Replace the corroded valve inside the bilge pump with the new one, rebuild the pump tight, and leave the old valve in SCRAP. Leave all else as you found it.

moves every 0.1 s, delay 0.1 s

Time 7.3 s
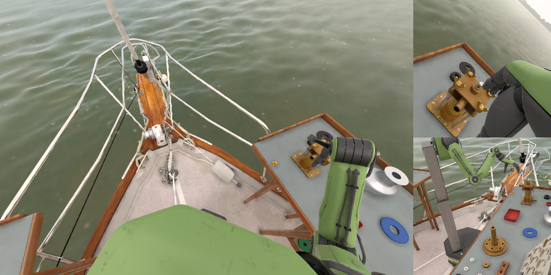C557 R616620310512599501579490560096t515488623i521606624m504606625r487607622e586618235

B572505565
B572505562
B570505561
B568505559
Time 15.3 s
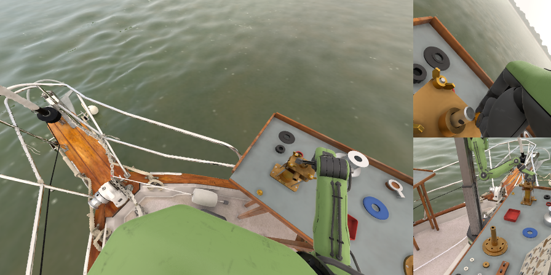C557 R621642311527596498556486582000t521544581i516556627m506544575r490540566e581621223

R494501493i501491498
R495501493
R495501493500500500500i502486496
R495500493i503482495
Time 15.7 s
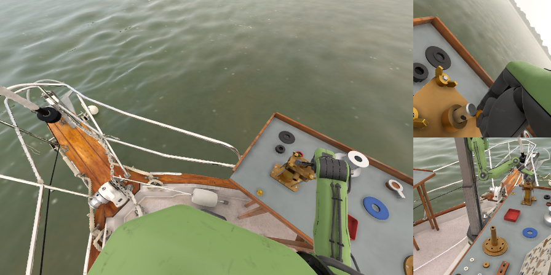C557 R620642310527596498556486582000t521544581i515562628m506544575r490540566e581622221

Ri503479494
R496501494i504477494
Ri504475493
Ri504473492
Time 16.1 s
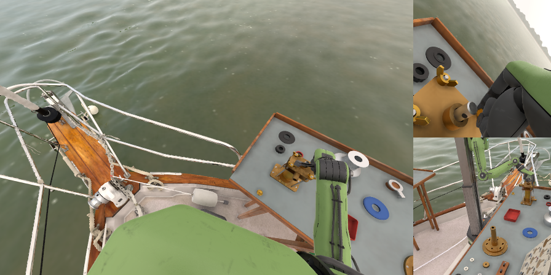C557 R620642309528596498555485582000t521544581i515564628m506544575r490540566e581622220

R495500493i504472491
Ri505471491
R494501491i505470490
hold
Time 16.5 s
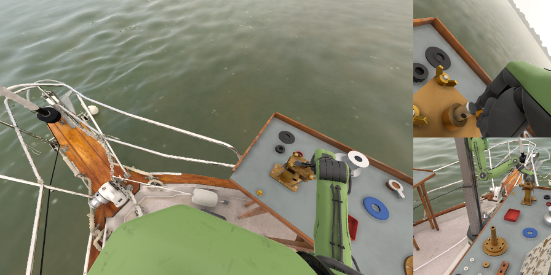C557 R620642309528596499555485582000t521544581i520560628m506544575r490540566e580622220

R495500494499500500500i503474488
Ri501497498
Ri499504502
hold
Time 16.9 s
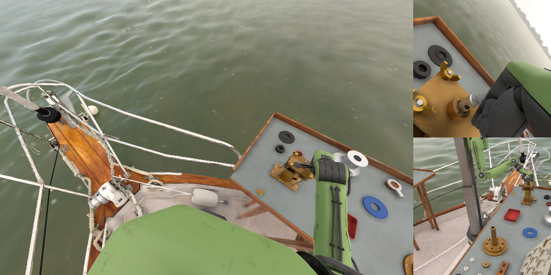C557 R619642308527596498555486582000t521543581i519536619m506544575r490540566e581622220

R500500501i499506503
Ri499503501
hold
R500499500
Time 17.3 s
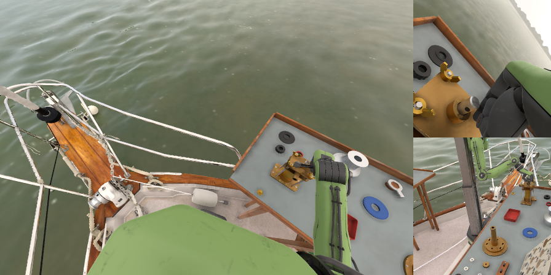C557 R619642308527596498555486582000t521543581i518545623m506544575r490540566e581622220

Ri500502501
hold
hold
R503501491504504501500i500502501
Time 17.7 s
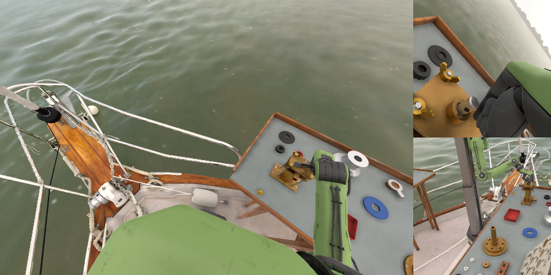C557 R619642308527596498555486582000t521544581i518547624m506544575r490540566e581622220

R507501483508508502500
R512502484511508502500i499502501
R516502490511507501500
R516502497511505501500
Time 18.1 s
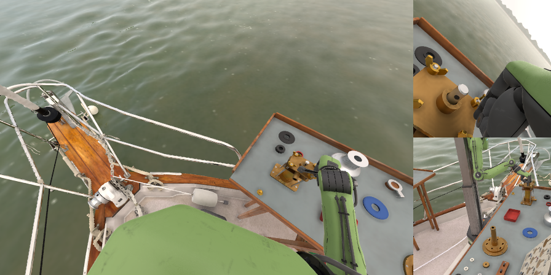C557 R623643303526596507563478574000t521544581i517548624m506544575r490540566e585619211

R513501501510503501500
R507500502506501501500
hold
hold
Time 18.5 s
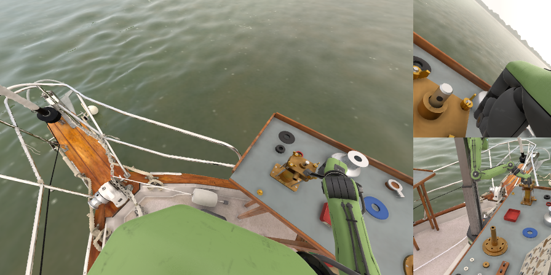C557 R627643304525595517566471569000t521544581i517548625m506544575r490540566e589615205

R501499500500500500500
R501500500
R502500502502500500500
R504501506506499501500
R505501511507499501500
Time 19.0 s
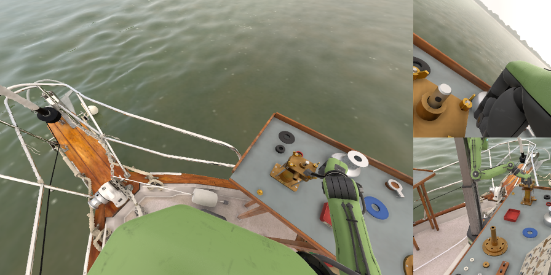C557 R628643304525595518566470568000t521544581i517548625m506544575r490540566e590615205

R505500513
R501499515501499500500
R493499516501497500500
R484499512500496500500i500499500
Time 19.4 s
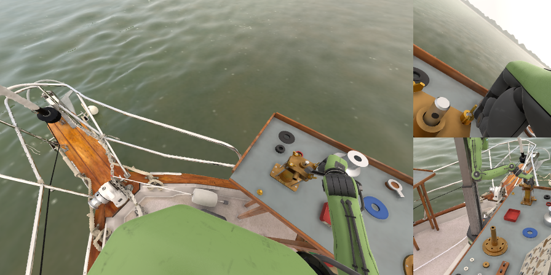C557 R629643309524594524566466567000t521544581i517548625m506544575r490540566e588616209

R476499505500494500500
R476499497500495500500
R482500488500497500500
R495499483i501496499
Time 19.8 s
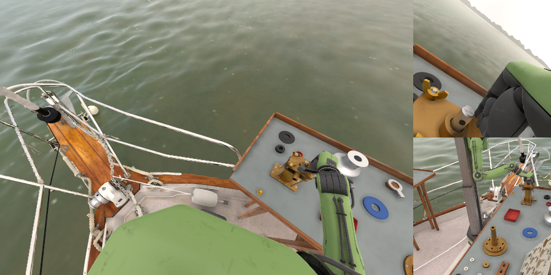C557 R621643312522594526561466571000t521544581i517550625m506544575r490540566e584619209

R510500482500502500500
R520500488500505500500
R525501498500506500500
R521501508500505500500i499502501
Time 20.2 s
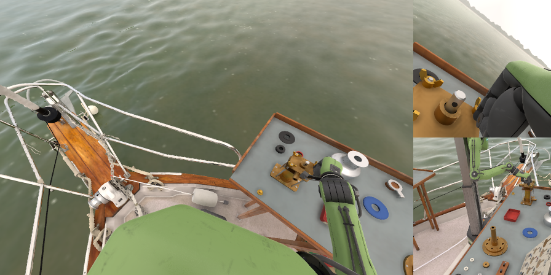C557 R624643306523594526563466570000t521544581i518545623m506544575r490540566e589615203

R512500515
R500499518500500500500
R487498516500497500500
R478498510500495500500i499503501
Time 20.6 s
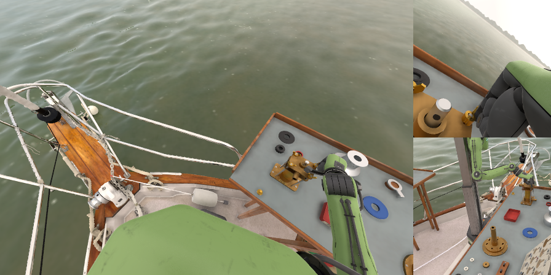C557 R629643310524594524566466567000t521543581i518545624m506544575r490540566e588617210

R473498501500494500500i499502500
R479499491500496500500i500499500
R491499483
R506499482500501500500
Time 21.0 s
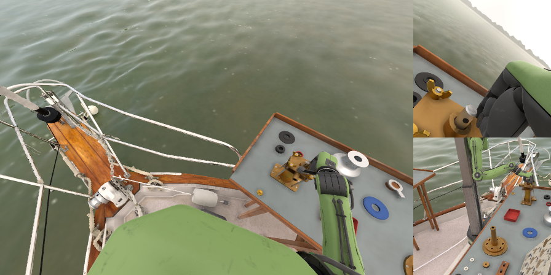C557 R621643311522594526561466572000t521544581i517550625m506544575r490540566e584619208

R518500487500504500500i500497499
R523501496500506500500
R523501504500506500500i499500500
R516500513i499503501
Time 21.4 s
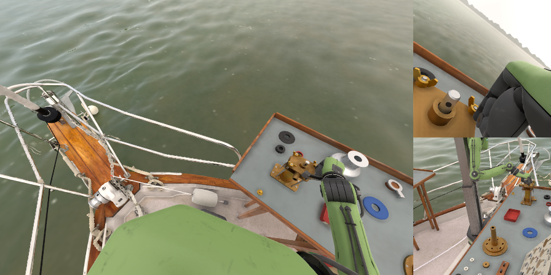C557 R626643306523594525564466569000t521544581i518544623m506544575r490540566e589615204

R504499518500500500500
R491499518500497500500i499505502
R479498512500495500500
R474498503500494500500i499503501
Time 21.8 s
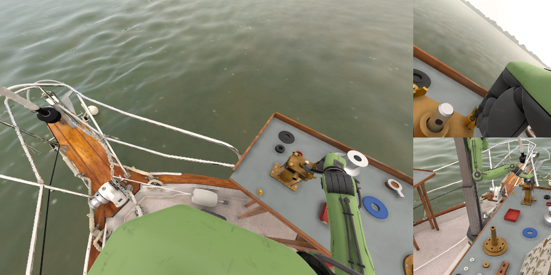C557 R628643311524594525565466568000t521544581i517547624m506544575r490540566e587617210

R477499493500495500500i500499500
R487499486500498500500
R502499483500501500500i500497499
R514500486500504500500
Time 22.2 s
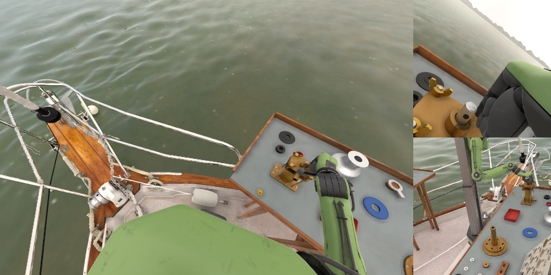C557 R620642309522594526561466572000t521544581i516553626m506544575r490540566e585618206

R523500492500506500500
R524501501500506500500i500498499
R520500511500504500500i499500500
R508500517500501500500i500501501
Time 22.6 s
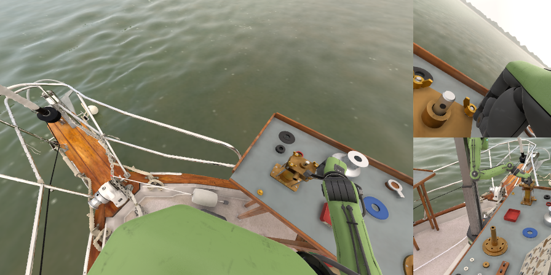C557 R628642306524594525565466568000t521544581i518544623m506544575r490540566e590614204

R494500519500498500500i499503502
R482499515500495500500i499504502
R475498507500494500500i499503501
R476498496500495500500
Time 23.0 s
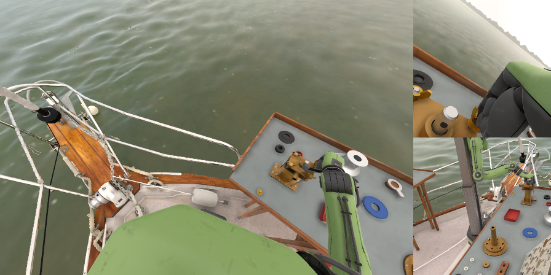C557 R626642312523594525564466569000t521544581i517550625m506544575r490540566e586618211

R483499487i500498499
R497499483500500500500
R512500484500503500500i500497499
R521501490500505500500i500497499
